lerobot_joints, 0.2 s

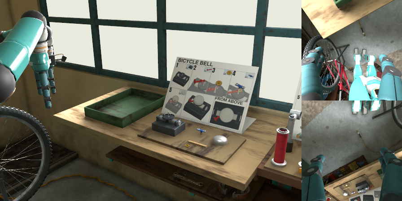R joints 158 76 -83 107 129 -106 -20, 404 -172 282, 0 0 -100, 0 100 0, 126, tips 0 -75 146, 12 74 147, -12 74 147. L joints 151 80 -90 110 -60 97 -28, 452 200 204, 0 0 -100, 0 -100 0, 126, tips 0 75 145, 12 -74 147, -12 -74 147. Torso joints 307. Base. Camera 362 -1150 603, 36 86 -35, 92 -40 -3
{"right_j1.pos": 158.5, "right_j2.pos": 76.2, "right_j3.pos": -82.5, "right_j4.pos": 107.2, "right_j5.pos": 129.3, "right_j6.pos": -106.2, "right_j7.pos": -19.9, "right_grip.pos": 100, "right_thumb_x.pos": 0.0, "right_thumb_y.pos": -74.9, "right_thumb_z.pos": 145.6, "right_index_x.pos": 11.5, "right_index_y.pos": 73.6, "right_index_z.pos": 146.7, "right_middle_x.pos": -11.5, "right_middle_y.pos": 73.6, "right_middle_z.pos": 146.7, "left_j1.pos": 151.5, "left_j2.pos": 79.8, "left_j3.pos": -90.0, "left_j4.pos": 109.6, "left_j5.pos": -59.6, "left_j6.pos": 97.3, "left_j7.pos": -28.0, "left_grip.pos": 100, "left_thumb_x.pos": 0.0, "left_thumb_y.pos": 75.1, "left_thumb_z.pos": 145.4, "left_index_x.pos": 11.5, "left_index_y.pos": -74.0, "left_index_z.pos": 146.6, "left_middle_x.pos": -11.5, "left_middle_y.pos": -74.0, "left_middle_z.pos": 146.6, "t1.pos": 306.9, "forward.pos": 0.0, "left.pos": 0.0, "turn_left.pos": 0.0}

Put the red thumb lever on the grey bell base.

{"right_j1.pos": 158.4, "right_j2.pos": 76.3, "right_j3.pos": -82.5, "right_j4.pos": 107.2, "right_j5.pos": 129.3, "right_j6.pos": -106.2, "right_j7.pos": -20.0, "right_grip.pos": 100, "right_thumb_x.pos": 0.0, "right_thumb_y.pos": -74.9, "right_thumb_z.pos": 145.6, "right_index_x.pos": 11.5, "right_index_y.pos": 73.6, "right_index_z.pos": 146.8, "right_middle_x.pos": -11.5, "right_middle_y.pos": 73.6, "right_middle_z.pos": 146.8, "left_j1.pos": 151.5, "left_j2.pos": 79.7, "left_j3.pos": -90.0, "left_j4.pos": 109.5, "left_j5.pos": -59.6, "left_j6.pos": 97.3, "left_j7.pos": -28.0, "left_grip.pos": 100, "left_thumb_x.pos": 0.0, "left_thumb_y.pos": 75.1, "left_thumb_z.pos": 145.4, "left_index_x.pos": 11.5, "left_index_y.pos": -74.0, "left_index_z.pos": 146.6, "left_middle_x.pos": -11.5, "left_middle_y.pos": -74.0, "left_middle_z.pos": 146.6, "t1.pos": 306.9, "forward.pos": 5.9, "left.pos": -7.5, "turn_left.pos": 0.3}
